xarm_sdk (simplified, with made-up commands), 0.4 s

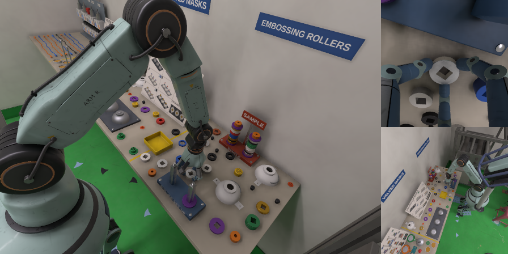R 403 -98 19, 1 -1 -100, 21 98 0, 40, tips 0 -28 146, 24 14 146, -25 14 146. Base. Camera 24 -400 678, 57 51 -65, 73 -67 11
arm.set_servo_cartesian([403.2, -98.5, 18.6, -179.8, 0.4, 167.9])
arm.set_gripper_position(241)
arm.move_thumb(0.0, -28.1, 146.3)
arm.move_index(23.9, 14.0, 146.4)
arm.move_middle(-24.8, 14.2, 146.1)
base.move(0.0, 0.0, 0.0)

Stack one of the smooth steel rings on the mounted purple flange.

arm.set_servo_cartesian([397.0, -104.7, 99.3, -179.8, 0.6, 173.6])
arm.set_gripper_position(154)
arm.move_thumb(0.0, -15.0, 141.4)
arm.move_index(7.6, 4.3, 138.9)
arm.move_middle(-8.8, 4.5, 139.4)
